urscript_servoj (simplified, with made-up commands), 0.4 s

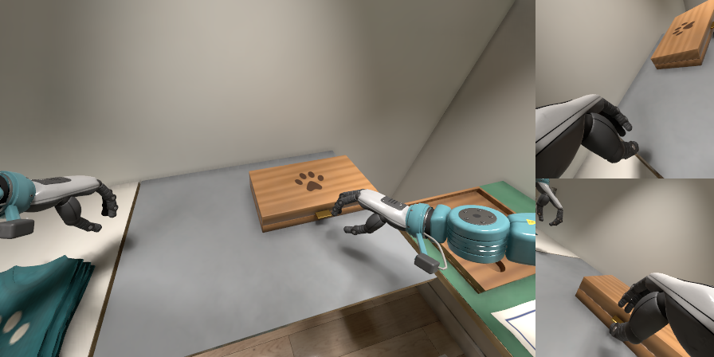R joints 60 98 -85 139 -17 -15 108, 406 -266 115, 29 39 -87, 88 24 40, 30, tips 15 24 124, 21 69 126, 4 70 125. L joints 92 69 -79 122 70 -62 32, 499 250 172, 0 0 -100, -91 42 0, 20, tips 15 -29 124, 21 -64 125, 4 -65 125. Torso joints 244. Base. Head -14 43. Camera 174 -20 522, 70 -18 -69, -25 -97 0
right: servoj([1.0472, 1.7072, -1.4768, 2.4316, -0.3015, -0.2632, 1.8894])
right: rq_move(175)
right: set_thumb([0.015, 0.024, 0.124])
right: set_index([0.021, 0.069, 0.126])
right: set_middle([0.004, 0.070, 0.125])
left: servoj([1.6053, 1.1982, -1.3751, 2.1288, 1.2284, -1.0868, 0.5569])
left: rq_move(202)
left: set_thumb([0.015, -0.029, 0.124])
left: set_index([0.021, -0.064, 0.125])
left: set_middle([0.004, -0.065, 0.125])
set_torso([0.244])
set_base([0.000, 0.000, 0.0000])
set_head([-0.2492, 0.7590])

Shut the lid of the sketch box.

right: servoj([0.3541, 1.8913, -0.6726, 2.4292, 0.4226, -0.0940, 1.4267])
right: rq_move(174)
right: set_index([0.021, 0.070, 0.126])
right: set_middle([0.004, 0.069, 0.125])
left: servoj([1.6062, 1.1987, -1.3749, 2.1291, 1.2293, -1.0869, 0.5565])
left: rq_move(201)
left: set_thumb([0.015, -0.029, 0.125])
